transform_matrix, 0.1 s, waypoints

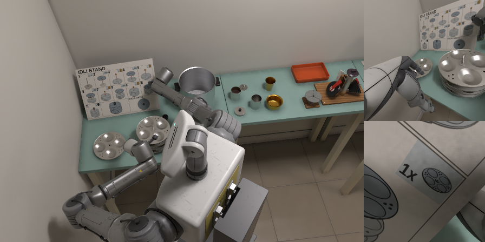R 694 -646 20, 0 0 -100, 68 -73 0, 7, tips 16 33 134, 17 66 136, 7 47 80, -11 44 72. L 485 -159 144, -1 -26 -97, -100 4 0, 60, tips 10 1 135, 16 -103 136, 7 -47 76, -11 -44 68. Base. Camera -208 413 1564, 35 -47 -81, -84 -54 -5
right matrix: 0.734 0.679 0.000 0.694 0.679 -0.734 0.000 -0.646 0.000 0.000 -1.000 0.020; gripper: 0.007; thumb: 0.016 0.033 0.134; index: 0.017 0.066 0.136; middle: 0.007 0.047 0.080; ring: -0.011 0.044 0.072
left matrix: -0.038 -0.999 -0.006 0.485 -0.966 0.038 -0.257 -0.159 0.258 -0.004 -0.966 0.144; gripper: 0.060; thumb: 0.010 0.001 0.135; index: 0.016 -0.103 0.136; middle: 0.007 -0.047 0.076; ring: -0.011 -0.044 0.068
base: 0.000 0.000 0.000

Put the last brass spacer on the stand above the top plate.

right matrix: 0.735 0.679 0.000 0.693 0.679 -0.735 0.000 -0.647 0.000 0.000 -1.000 0.023; gripper: 0.000; thumb: 0.016 0.038 0.133; index: 0.018 0.059 0.134; middle: 0.007 0.047 0.077; ring: -0.011 0.044 0.069
left matrix: -0.028 -1.000 -0.006 0.485 -0.966 0.029 -0.256 -0.160 0.256 -0.002 -0.967 0.144; index: 0.017 -0.104 0.136
